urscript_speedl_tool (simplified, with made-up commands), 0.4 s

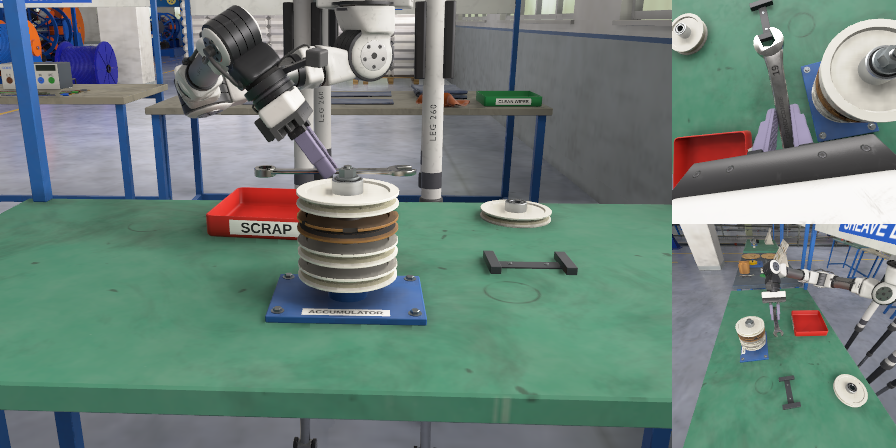R -14 202 914, 58 82 -3, -7 1 -100, 19. Base. Camera 358, 0 30 95, 100 1 0

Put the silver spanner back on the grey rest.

speedl(in_tool([0.157, -0.038, 0.208, 0.00, 0.01, -0.01]), a=5)
rq_move(255)
set_base([0.000, 0.000, 0.000])
